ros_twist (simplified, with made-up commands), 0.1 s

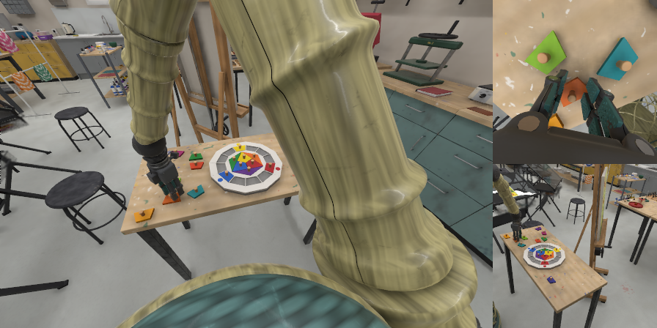R 600 94 835, 0 0 -100, -81 -59 0, 36. Base. Head -21 43. Camera 128 -30 1349, 68 -26 -68, -36 -93 0

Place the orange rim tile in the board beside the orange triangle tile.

twist: {linear: {x: 0.000, y: 0.000, z: 0.000}, angular: {x: 0.00, y: 0.00, z: 0.00}}
gripper: {position: 0.036}
cmd_vel: {linear: {x: 0.000, y: 0.000}, angular: {z: 0.00}}
head: {pan: 0.00, tilt: 0.00}
